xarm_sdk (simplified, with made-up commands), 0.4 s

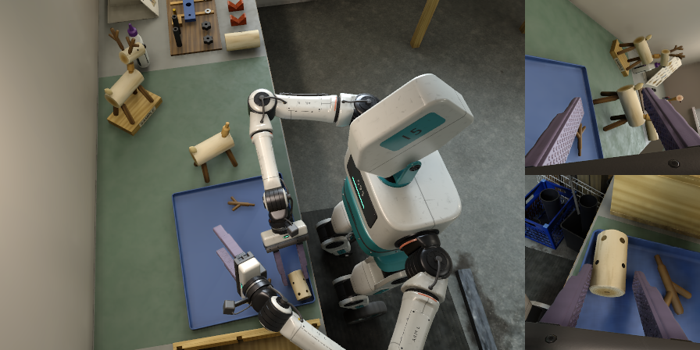R 361 144 32, -6 70 -71, 100 9 0, 54. L 550 51 226, 35 -87 -34, -7 -39 92, 78. Base. Camera 510 427 1324, -9 -44 -89, -97 23 -1
right.set_servo_cartesian([361.3, 144.2, 32.4, -179.9, -44.8, 95.1])
right.set_gripper_position(359)
left.set_servo_cartesian([550.3, 50.8, 226.5, 110.6, -11.7, 17.7])
left.set_gripper_position(520)
base.move(0.0, 0.0, 0.0)

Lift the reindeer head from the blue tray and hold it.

right.set_servo_cartesian([360.2, 145.8, 28.7, -180.0, -44.8, 95.0])
right.set_gripper_position(94)
left.set_servo_cartesian([549.9, 50.6, 224.9, 110.6, -11.7, 17.8])
